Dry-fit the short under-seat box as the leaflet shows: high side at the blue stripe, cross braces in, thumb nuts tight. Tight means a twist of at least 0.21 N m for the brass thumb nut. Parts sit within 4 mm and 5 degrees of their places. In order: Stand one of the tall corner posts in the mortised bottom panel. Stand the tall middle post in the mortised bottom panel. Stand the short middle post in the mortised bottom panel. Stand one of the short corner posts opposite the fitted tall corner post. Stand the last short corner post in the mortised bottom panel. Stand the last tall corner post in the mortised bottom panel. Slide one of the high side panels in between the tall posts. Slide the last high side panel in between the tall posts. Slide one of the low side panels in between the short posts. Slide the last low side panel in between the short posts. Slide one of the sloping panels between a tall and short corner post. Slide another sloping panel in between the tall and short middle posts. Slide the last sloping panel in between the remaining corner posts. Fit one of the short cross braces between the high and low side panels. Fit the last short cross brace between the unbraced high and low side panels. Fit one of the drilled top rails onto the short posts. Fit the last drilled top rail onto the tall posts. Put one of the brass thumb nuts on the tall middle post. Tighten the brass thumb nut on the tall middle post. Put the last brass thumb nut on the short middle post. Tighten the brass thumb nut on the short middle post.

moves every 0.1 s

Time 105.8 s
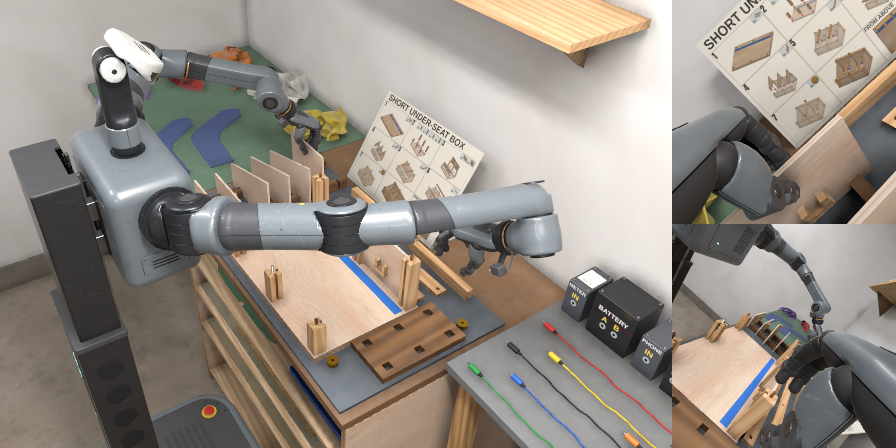C539 R561724503479595523436469570046t517516623i526578625m506578625r487540566e503678474 L482762669501600500409501459001t517464623i524445625m506447624r487449621e375687656

Lt504468485i498519491m500507496r500505498
Lm500508496r500506497
Li498520491
L499497500
L499494500
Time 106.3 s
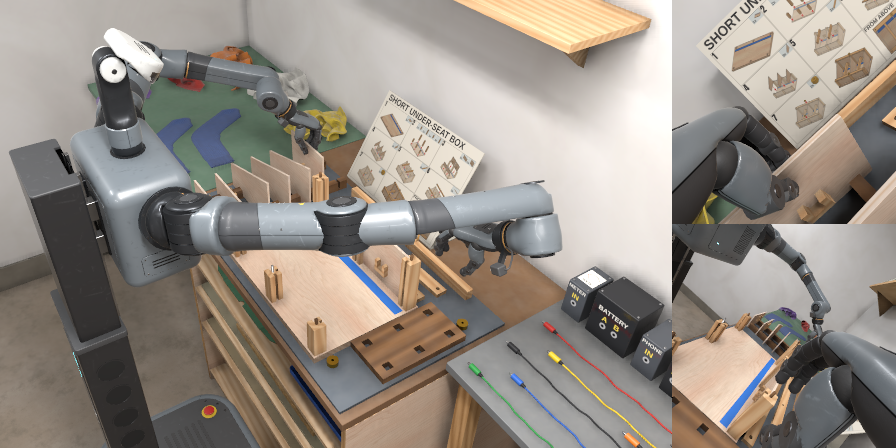C539 R561724503479595523436469570046t517516623i526578625m506578625r487540566e503678474 L482762669501600500409501459000t517463623i524445625m506447624r487450621e375687656

L500487500
L500478499
L499468499
L500460500
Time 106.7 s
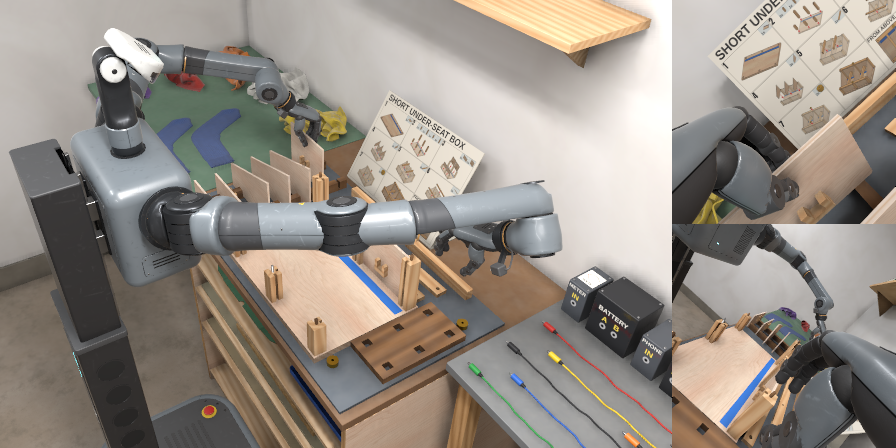C539 R561724503479595523436469570046t517516623i526578625m506578625r487540566e503678474 L482753669501600500409501459000t517463623i524445625m506447624r487450621e373684656

L501453497
L502448492
L505449484499500500500
L509454472498500500500
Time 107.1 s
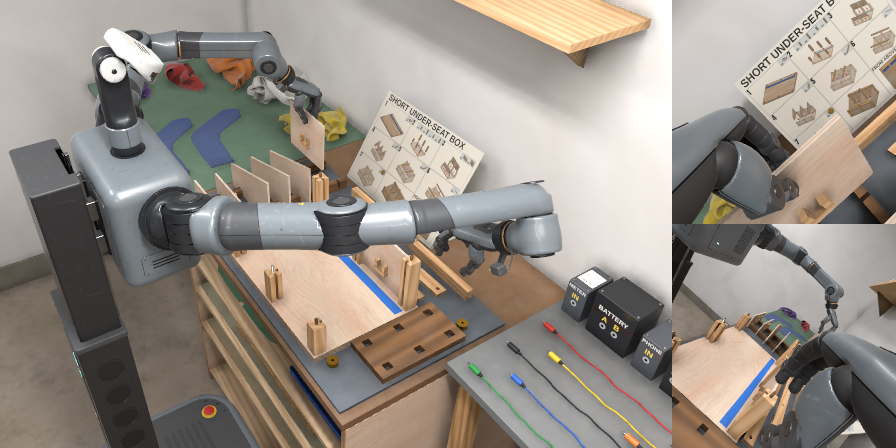C539 R561724503479595523436469570046t517516623i526578625m506578625r487540566e503678474 L483732666501600500409501459000t517463623i524445625m506447624r487450621e372678655

L514464461
L517474453498500500500
L518483449497500500500e522491498
L518486448e525490497
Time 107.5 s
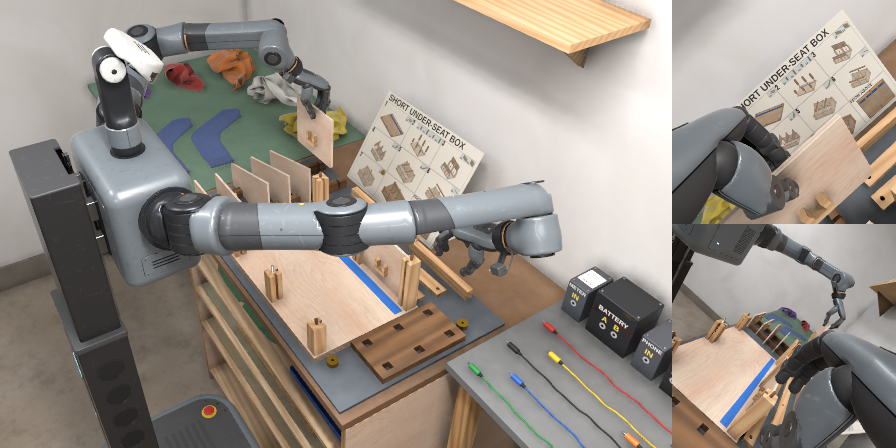C539 R561724503479595523436469571046t517516623i526578625m506578625r487540566e503678474 L490720647501600496409500459000t517463623i524445625m506447624r487450621e379675654

L518486448498501499500
L517486449497501499500
L517486448m500506497
L518487448498500499500
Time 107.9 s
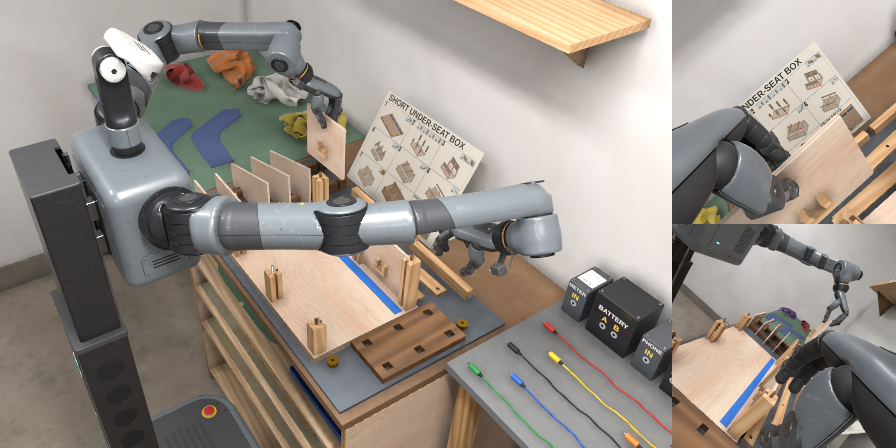C539 R561724503479595523436469571046t517516623i526578625m506578625r487540566e503678474 L497714624502600493408499460000t517463623i524445625m506447624r487450621e391672652

L518489450498500499500
L516492454498500499500
L512499464498500499500
L507509477
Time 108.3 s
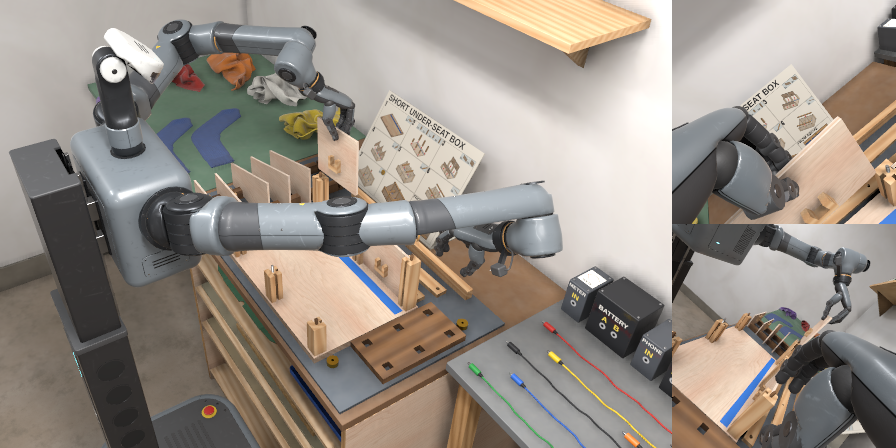C539 R561724503479595523436469570046t517516623i526578625m506578625r487540566e503678474 L504711604503599490408499460000t517463623i524445625m506447624r487450621e404670647

L504514489
L501513496499501500500
L499508499
L499503500500500500500
